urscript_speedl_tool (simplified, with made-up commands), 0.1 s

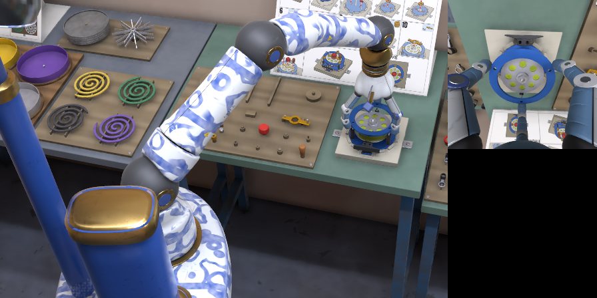R 229 1249 1294, 1 100 1, -68 0 73, 110, tips 0 -64 147, 55 31 147, -55 31 146. Base. Camera 1317, -7 71 70, 99 10 0

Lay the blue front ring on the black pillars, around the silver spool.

speedl(in_tool([0.005, 0.002, 0.018, 0.00, 0.00, 0.00]), a=5)
rq_move(84)
set_thumb([0.000, 0.000, 0.000])
set_index([0.000, 0.000, 0.000])
set_middle([0.000, 0.000, 0.000])
set_base([0.000, 0.000, 0.00])
